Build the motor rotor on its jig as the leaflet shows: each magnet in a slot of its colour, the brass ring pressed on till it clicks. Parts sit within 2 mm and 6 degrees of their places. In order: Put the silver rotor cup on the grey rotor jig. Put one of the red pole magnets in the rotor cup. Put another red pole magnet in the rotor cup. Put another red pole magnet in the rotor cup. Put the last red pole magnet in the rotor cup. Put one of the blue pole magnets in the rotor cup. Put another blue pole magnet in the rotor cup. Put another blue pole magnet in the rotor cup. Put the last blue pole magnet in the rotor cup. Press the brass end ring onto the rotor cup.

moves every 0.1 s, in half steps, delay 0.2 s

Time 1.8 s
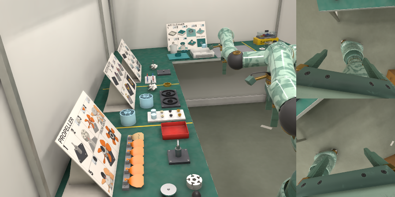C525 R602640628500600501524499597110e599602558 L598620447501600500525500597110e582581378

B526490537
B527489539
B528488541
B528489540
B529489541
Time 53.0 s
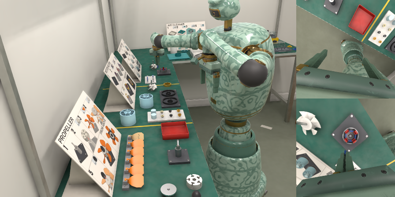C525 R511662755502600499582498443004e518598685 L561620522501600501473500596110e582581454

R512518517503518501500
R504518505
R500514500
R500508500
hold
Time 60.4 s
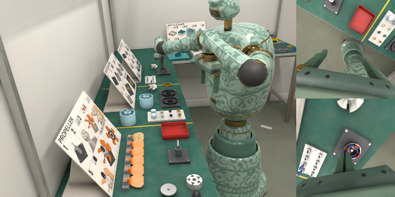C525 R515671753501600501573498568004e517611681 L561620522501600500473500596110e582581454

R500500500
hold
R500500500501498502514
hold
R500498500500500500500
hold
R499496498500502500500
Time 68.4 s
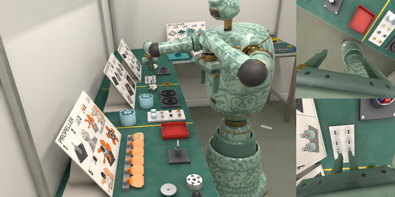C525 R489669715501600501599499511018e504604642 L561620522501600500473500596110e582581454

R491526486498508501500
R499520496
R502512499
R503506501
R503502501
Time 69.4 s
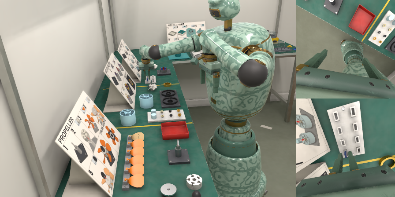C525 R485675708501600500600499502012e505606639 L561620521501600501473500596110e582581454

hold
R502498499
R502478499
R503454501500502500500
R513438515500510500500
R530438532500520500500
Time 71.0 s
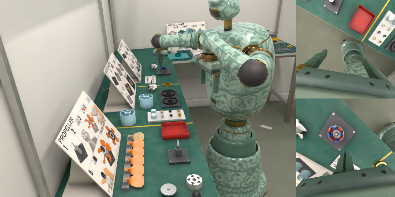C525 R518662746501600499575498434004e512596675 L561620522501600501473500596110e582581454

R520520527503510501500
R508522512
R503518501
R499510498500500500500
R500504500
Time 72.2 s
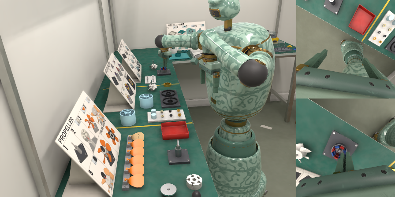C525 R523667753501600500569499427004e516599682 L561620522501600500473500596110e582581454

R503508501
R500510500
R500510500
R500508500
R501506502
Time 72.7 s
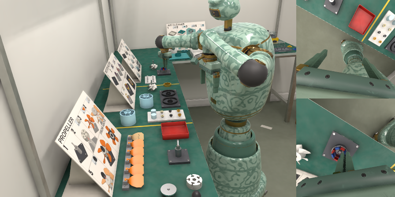C525 R523670754501600500569499427004e516601682 L561620522501600501473500596110e582581454

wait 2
R500500500
hold
R500500500500500500540
R500500500500500500540
R500498500500500500540
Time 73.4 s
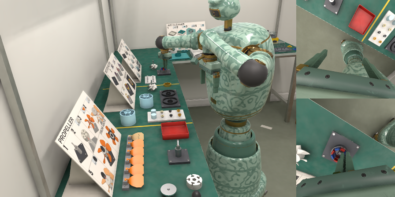C525 R523671754501600500569499427016e517601682 L561620522501600500473500596110e582581454

R502498499500500500540
hold
hold
R501496496
R499482485500496500500
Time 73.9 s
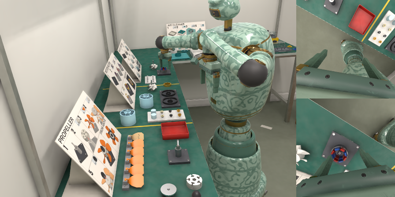C525 R523671754501600500569499427083e517601682 L561620522501600500473500596110e582581454

R501476464500492500500
R502482432500484500500
R502492404500476500500
R499498391500468500500
R500502386499464498500
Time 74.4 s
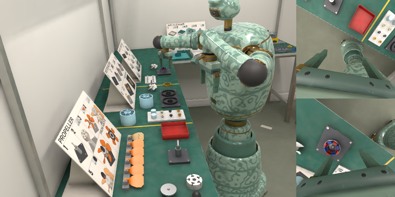C525 R523667741501600500576499435083e510599670 L561620522501600500473500596110e582581454

R500502386497460499500
R500502386497458499500
R499500384497456499500e492514387
R499502384497456499500
R501504384497460499500
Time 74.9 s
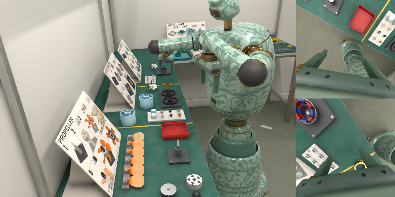C525 R523667712501600501594499466083e504601642 L561620522501600500473500596110e582581454

R504512398497466499500
R503526427500472500500
R501536458500478500500
R500534481497486499500
R500524494
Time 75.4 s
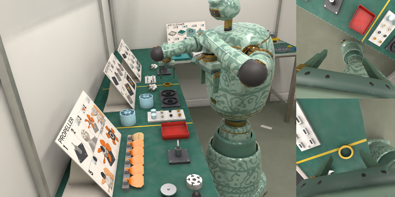C525 R523672689501600502600499494083e507605619 L561620521501600500473500596110e582581454

R499516498
R500508500
hold
hold
R500512500
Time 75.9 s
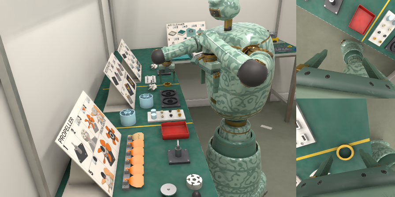C525 R522676688501600500600499497083e508607619 L561620521501600501473500596110e582581454

R497524499
R498526501
R498520501
R501512502
R501506502
hold
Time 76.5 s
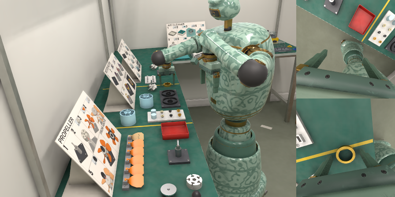C525 R522681688502600500600498497083e508611619 L561620522501600501473500596110e582581454

hold
hold
R502500499500500500460
R500500500500500500460
R500500500500500500460
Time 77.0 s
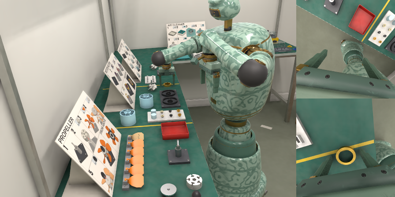C525 R522682689501600500600499497065e508611619 L561620521501600501473500596110e582581454

R500500500501498502490
R500486500501500502490
R500464500500500500490
R499440511
R503426527
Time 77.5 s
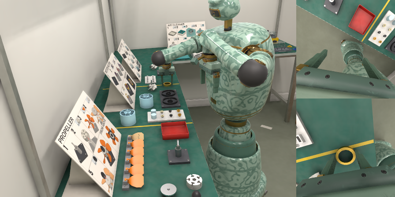C525 R522679689501600501600499497057e508609619 L561620522501600500473500596110e582581454

R503434552
R501458578
R497482598
R494496609
R494500614e502514607
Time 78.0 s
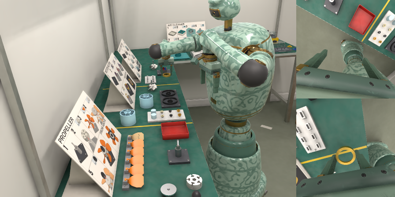C525 R522666704501600500600499497057e504602634 L561620521501600501473500596110e582581454

R494498614
R496498613
R496498613
R498500613
R497500611
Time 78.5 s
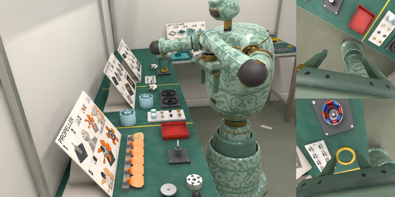C525 R520665733502600500600498497057e507603662 L561620522501600501473500596110e582581454

R498500600
R498502581
R498508556
R494514527
R495516510
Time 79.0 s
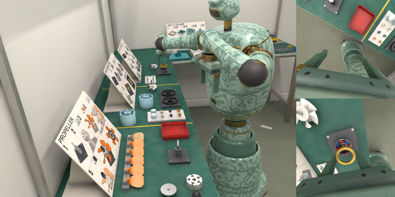C525 R520666756502600500600498497057e518603684 L561620522501600501473500596110e582581454

R497512503
R500506500
hold
hold
hold
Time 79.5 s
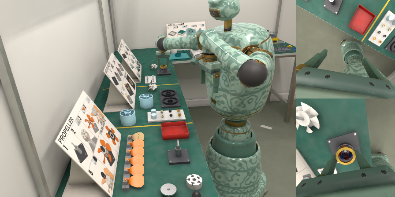C525 R519669757501600501600499497057e519605685 L561620522501600500473500596110e582581454

R500502500
R501504502
R501506502
R501508502
R500510500
R502510499
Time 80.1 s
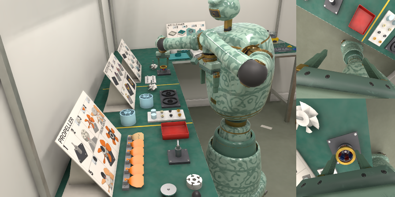C525 R519670757501600500600499497057e519606685 L561620522501600500473500596110e582581454

R502512499
R500512500
R500510500
hold
hold
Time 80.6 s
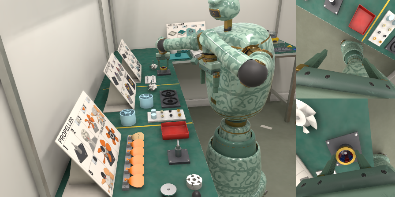C525 R519673757501600501600499497057e520607686 L561620521501600501473500596110e582581454

R501500502500500500500
hold
hold
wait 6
R500500500500500500523
hold
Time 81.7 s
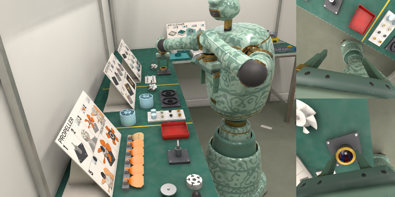C525 R519673757501600501600499497057e520607685 L561620521501600501473500596110e582581454

hold
hold
R502492499
R500478500
R500460500
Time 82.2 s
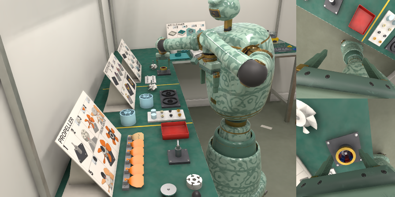C525 R519672757501600501600499497080e519607685 L561620522501600500473500596110e582581454

R497436499
R499420498
R501420497
R502432499
R502450499
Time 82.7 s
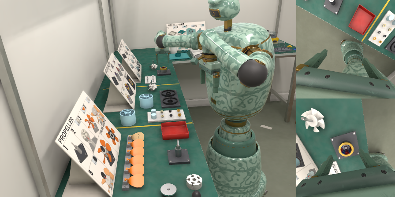C525 R519656757501600501600499497080e518598684 L561620521501600500473500596110e582581454

R502468499
R500484500
hold
hold
hold
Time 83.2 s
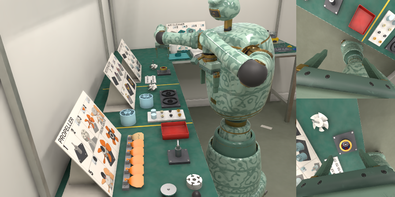C525 R519649757501600501600499497080e517593684 L561620522501600500473500596110e582581454

hold
hold
hold
hold
hold
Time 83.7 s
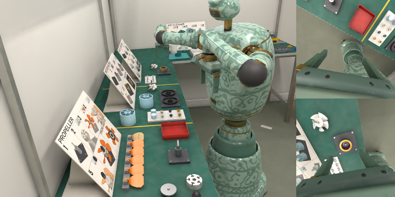C525 R519649757501600501600499497080e517593684 L561620522501600500473500596110e582581454

hold
hold
hold
hold
hold
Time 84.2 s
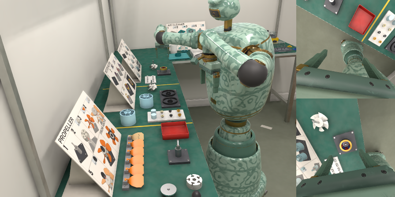C525 R519649757501600501600499497080e517593684 L561620522501600500473500596110e582581454

done
